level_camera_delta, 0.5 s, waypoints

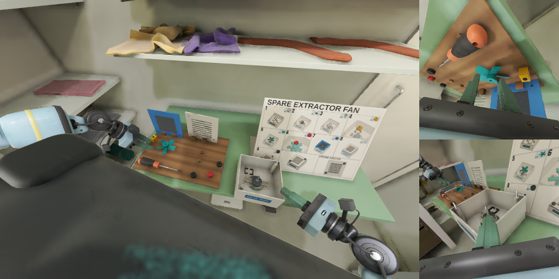R 255 469 186, -58 25 78, 80 0 60, 0. L -276 484 410, 54 82 20, -39 4 92, 36. Base. Camera 1419, 0 74 67, 100 0 0

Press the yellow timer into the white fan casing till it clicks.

R501504500499500499500 L482495559497433509500 B500500500
